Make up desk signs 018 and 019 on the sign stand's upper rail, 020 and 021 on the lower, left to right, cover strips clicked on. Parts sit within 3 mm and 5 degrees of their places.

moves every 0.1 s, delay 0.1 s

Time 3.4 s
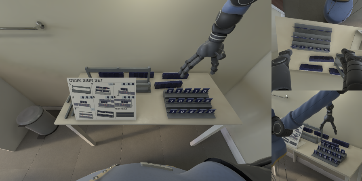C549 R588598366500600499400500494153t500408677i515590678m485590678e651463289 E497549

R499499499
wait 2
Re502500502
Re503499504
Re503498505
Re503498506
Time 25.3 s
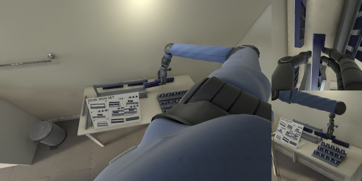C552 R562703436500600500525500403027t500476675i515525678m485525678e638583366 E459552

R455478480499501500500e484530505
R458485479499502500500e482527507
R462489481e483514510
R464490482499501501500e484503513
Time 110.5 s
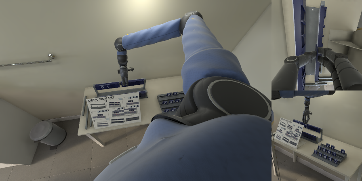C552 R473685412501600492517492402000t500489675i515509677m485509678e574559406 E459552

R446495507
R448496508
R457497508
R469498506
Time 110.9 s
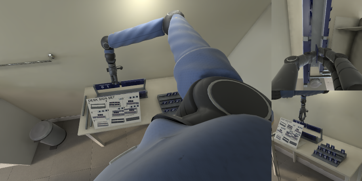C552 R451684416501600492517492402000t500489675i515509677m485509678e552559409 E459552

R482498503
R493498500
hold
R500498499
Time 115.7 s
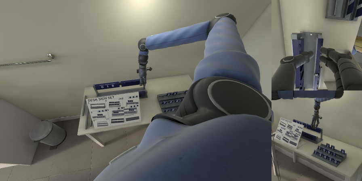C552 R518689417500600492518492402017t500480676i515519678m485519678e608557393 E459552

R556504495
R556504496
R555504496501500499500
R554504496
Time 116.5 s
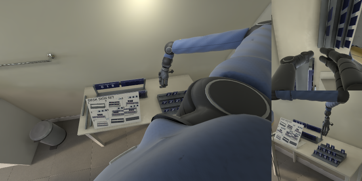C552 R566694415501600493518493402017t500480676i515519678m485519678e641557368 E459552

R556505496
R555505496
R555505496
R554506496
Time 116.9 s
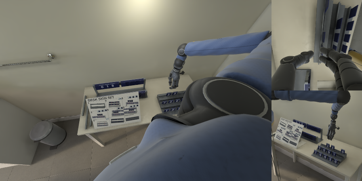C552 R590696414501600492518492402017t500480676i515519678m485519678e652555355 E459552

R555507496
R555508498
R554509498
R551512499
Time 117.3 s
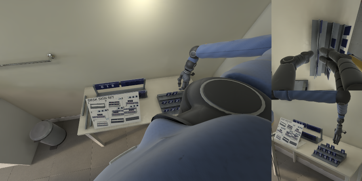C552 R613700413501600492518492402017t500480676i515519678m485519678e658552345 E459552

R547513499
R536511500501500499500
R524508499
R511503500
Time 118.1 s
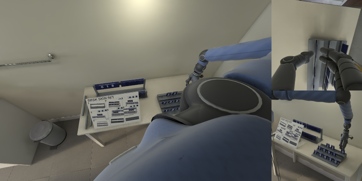C552 R633707413501600493518493402017t500480676i515519678m485519678e661549341 E459552

hold
R499499498
hold
R499499499
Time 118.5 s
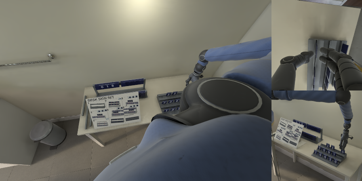C552 R633707413501600493518493402017t500480676i515519678m485519678e661549341 E459552

hold
hold
R500505499
R500512499t500504500i500496500m500495500
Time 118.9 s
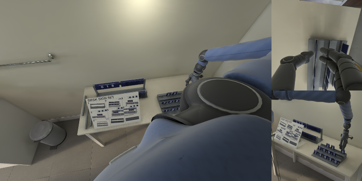C552 R633707414501600493518493402017t500480676i515519678m485519678e660549341 E459552

R499514499t500505500i500495500
R500512500m500495500
R499507500t500505500i500495500m500494500
Rt500505500i500495500m500494500
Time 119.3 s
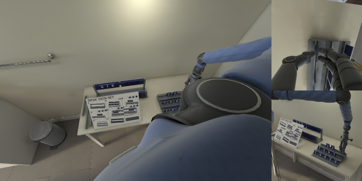C552 R633713414502600493518493402009t500484676i515515678m485515678e658551345 E459552

Rt500505500i500495500m500494500
R500497498t500505500i500495500m500499499
Rt500506497i500495498m500494497
Rt500518490i500486493m500484492
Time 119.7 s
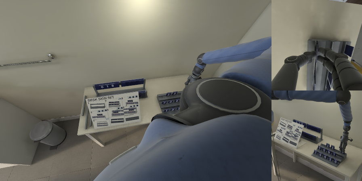C552 R633713414502600493518493402001t500488677i515511679m485511679e658551346 E459552

Rt500529482i500477487m500475487
Rt500532480i500474486m500473486
Rt500531481
hold
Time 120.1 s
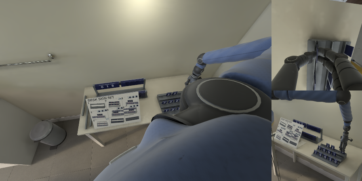C552 R633714414502600493518493402000t500490675i515510678m485509677e658551345 E459552

hold
R500491499
R500485499
R500482499
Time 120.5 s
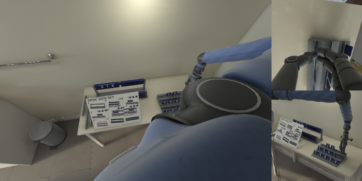C552 R633711414502600493518493402000t500490675i515510678m485509677e658550345 E459552

R499482499
R498477499e505500492
R493473499
R479474500
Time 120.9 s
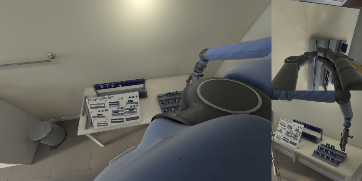C552 R632703414501600493518493402000t500490675i515510677m485509677e661549340 E459552

R465477501
R453482503
R448486503
R445489503
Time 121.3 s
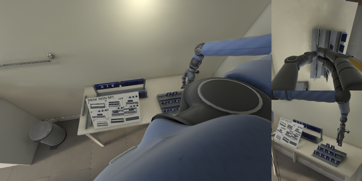C552 R616694415502600494518493402000t500490675i515510677m485509677e661548341 E459552

R445491502
R445492501e484511526
R445492500
R446492500
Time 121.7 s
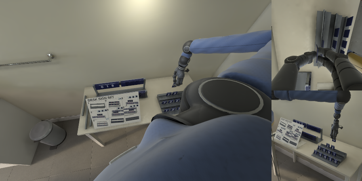C552 R593691416502600493518493402000t500490675i515510677m485509677e655551350 E459552

R445493500
R445494500
R445494500499501501500
R446494500
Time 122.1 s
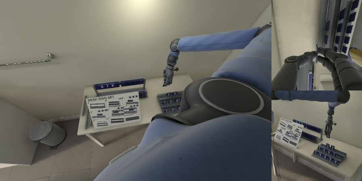C552 R570689417502600493518493402000t500490675i515510677m485509677e646554362 E459552

R446494500
R446493500e469506530
R446493500e466504530
R446493501e465504529
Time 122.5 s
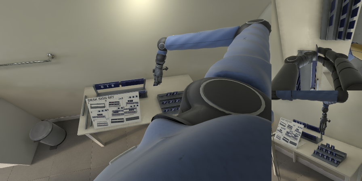C552 R547687417501600492517492402000t500490675i515510677m485509677e634558374 E459552

R446495500
R445494501
R445494501
R446494502
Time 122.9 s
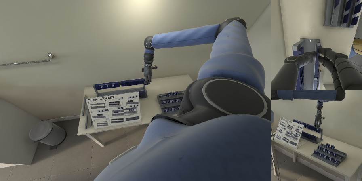C552 R523685418501600492517492402000t500490675i515510677m485509677e618560387 E459552

R446494502
R446494503e456502522
R447495504
R449495507
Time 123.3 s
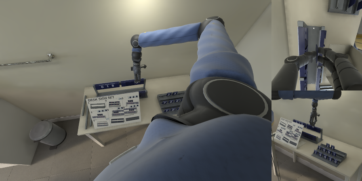C552 R500684420501600492517492402000t500490675i515510677m485509677e599562397 E459552

R454496507
R464497507
R476498505
R489498502
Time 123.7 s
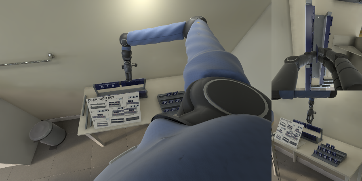C552 R483683424501600492517492402000t500490675i515510677m485509677e582564403 E459552

hold
R501498498
hold
hold
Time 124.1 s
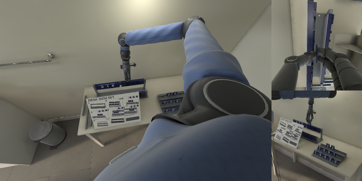C552 R481683424501600492517492402000t500490675i515510677m485509677e579564404 E459552

hold
R499498502e497496501
R499499504e495493502
R499500505501500500500e495493502
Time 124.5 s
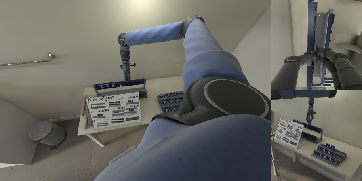C552 R481683425501600492517492402000t500490675i515510677m485509677e578563404 E459552

R500502504t500530482i500474486m500475488e495495502
R500501502
R499501500501500500500
R500502499
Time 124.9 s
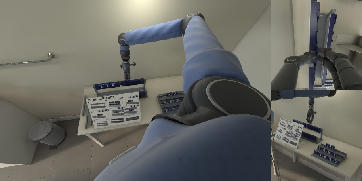C552 R481684427501600493517493402000t500490675i515510677m485509678e577560405 E459552

R500502498
R500502498
R500503498
hold
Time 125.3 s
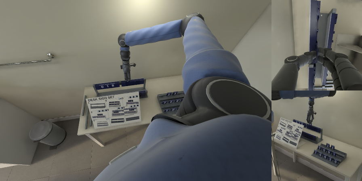C552 R481685427501600494517494402000t500490675i515510677m485509678e576561405 E459552

hold
hold
hold
R499505499
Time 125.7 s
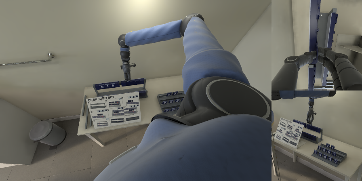C552 R481686427501600494517494402000t500490675i515510677m485509678e576561405 E459552

R499512499t500523487i500480490m500480491
R500515498t500508496i500493497m500493497
R500513498t500499500i500501500m500501500
Rt500498500i500502500m500502500
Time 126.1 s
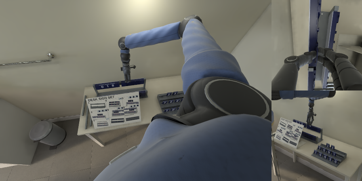C552 R481692427501600493517493402000t500489676i515510678m485510678e575563405 E459552

R500500499t500497500i500503500m500503500
Rt500496500i500504500m500504500
Rt500493500i500506500m500507500
Rt500493501
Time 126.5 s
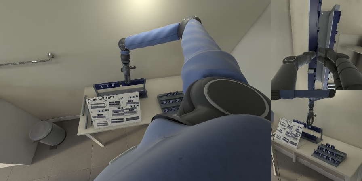C552 R481693427501600494517494402006t500485676i515514678m485514678e575564405 E459552

Rm500504500
R500497498t500496501
R501490498i500501500
R504482498t500499500
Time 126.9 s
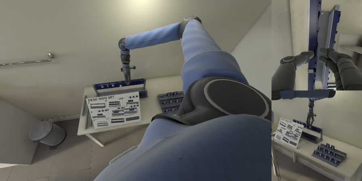C552 R481692427501600494517494402017t500479677i515518678m485518678e575564405 E459552

R514479496t500501500
R526482492
R539488489
R547494486t500501500e542495485
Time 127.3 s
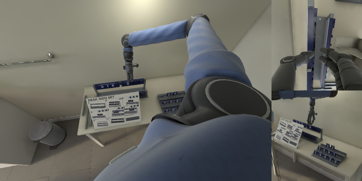C552 R489685425501600494517494402017t500479677i515518678m485518678e583561403 E459552

R551500485e545494482
R551503485
R551506485
R550506485
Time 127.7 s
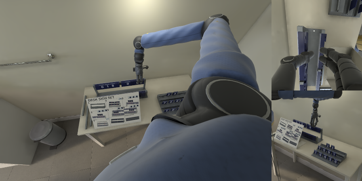C552 R510686419501600494517494402016t500480676i515518678m485518678e602559396 E459552

R551507485
R551507484
R551507485
R551507485
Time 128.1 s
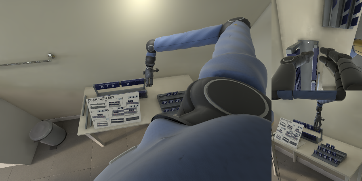C552 R532690413501600494517494402016t500480676i515518678m485518678e620559385 E459552

R551507485
R551507485
R551508485
R551508485
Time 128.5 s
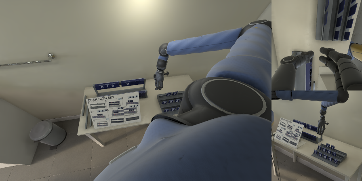C552 R554693408501600494517494402016t500480676i515518678m485518678e636558372 E459552

R551508485
R550508485e527494468
R549508485
R549508486
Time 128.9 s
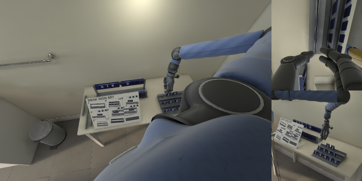C552 R573697403501600493517493402016t500480676i515518678m485518678e649554358 E459552

R549509486
R550510486e520496471
R551512487e517498473
R549514488500500500500e513497478
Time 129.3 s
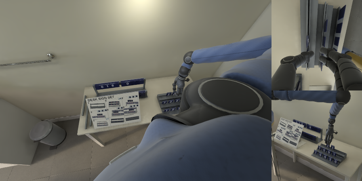C552 R597702397501600493517493402016t500480676i515518678m485518678e659551345 E459552

R547516489e509496484
R542516492e508497486
R532513494
R520509496
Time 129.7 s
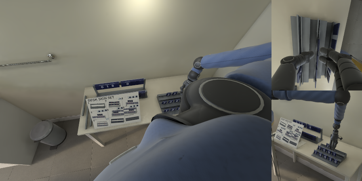C552 R616710393501600493517493402016t500480676i515518678m485518678e663550336 E459552

R509504498
hold
hold
hold
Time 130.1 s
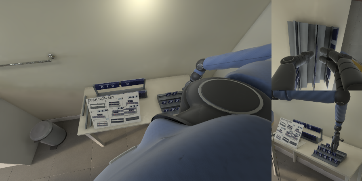C552 R620712393501600493517493402016t500480676i515518678m485518678e664549335 E459552

R500506499
R500514499t500504500i500496500m500496500
R500516499t500505500i500495500m500495500
R499513499m500495500
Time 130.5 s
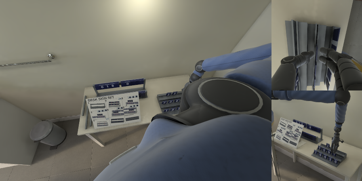C552 R620716393501600493517493402013t500482677i515517678m485517678e663550338 E459552

R499507498t500505500i500495500m500495500
R499501499t500505500i500495500m500495500
Rt500505500i500495500m500495500
Rt500501500i500495500m500494500
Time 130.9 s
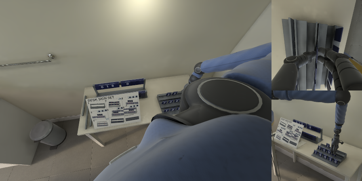C552 R620719392501600493517493402002t500487677i515512678m485512678e661550340 E459552

Rt500506497i500495498m500495498
Rt500519490i500486493m500485493
R500498499t500531481i500478487m500478487
R500492499t500533480i500476487m500475486
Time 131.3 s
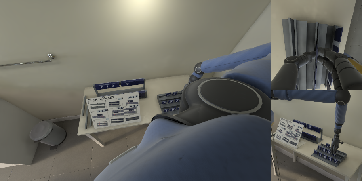C552 R620719392501600493517493402000t500488676i515509678m485509678e661550340 E459552

R500486499i500476487e504500493
R499483499e505500491
R499481499
R498474501500499500500
